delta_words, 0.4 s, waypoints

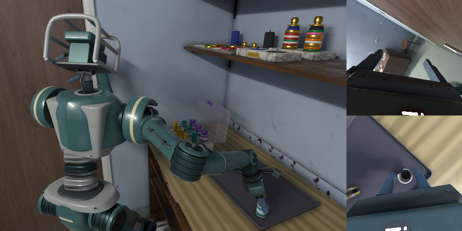R 350 614 670, 42 90 -9, -20 0 -98, 50. L -564 215 1145, -87 44 -22, 35 87 36, 110. Base. Camera 667, 0 36 93, 100 -1 0

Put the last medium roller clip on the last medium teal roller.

R left 1 down 15 tipaway 0 close 3 L right 0 B500500500
